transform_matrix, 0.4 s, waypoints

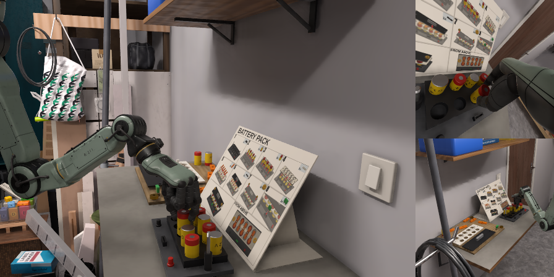R 235 -563 89, 0 -14 -99, 1 -99 14, 15, tips 20 33 148, 21 80 150, 8 54 76, -14 51 67. Base. Camera -422 -1006 453, 85 49 -20, 50 -87 2
matrix: 1.000 0.010 0.000 0.235 0.010 -0.990 -0.143 -0.563 -0.001 0.143 -0.990 0.089; gripper: 0.015; thumb: 0.020 0.033 0.148; index: 0.021 0.080 0.150; middle: 0.008 0.054 0.076; ring: -0.014 0.051 0.067
base: 0.000 0.000 0.000

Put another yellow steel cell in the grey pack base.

matrix: 1.000 0.010 0.001 0.236 0.010 -0.990 -0.144 -0.563 -0.001 0.144 -0.990 0.081; gripper: 0.000; thumb: 0.021 0.047 0.145; index: 0.022 0.067 0.146
